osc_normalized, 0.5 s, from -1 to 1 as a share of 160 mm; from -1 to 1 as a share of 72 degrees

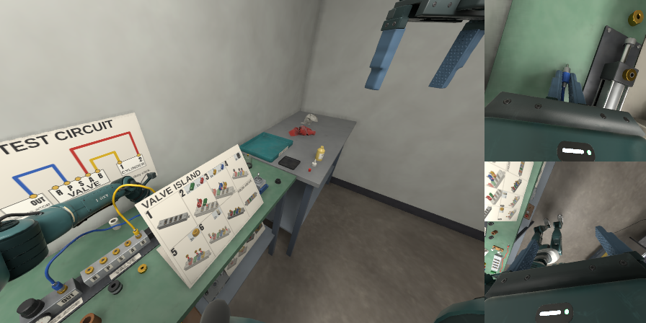R 366 -311 1400, 0 0 -100, 0 -100 0, 110. L 653 272 866, 31 -35 -88, -62 -78 9, 14. Base. Camera 117 -11 1435, 83 -11 -55, -13 -99 0

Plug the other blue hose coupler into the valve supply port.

[0.000, 0.000, 0.000, 0.000, 0.000, 0.000, -1.00, 0.009, 0.015, 0.048, 0.002, -0.004, 0.005, 0.99, 0.000, 0.000, 0.000]
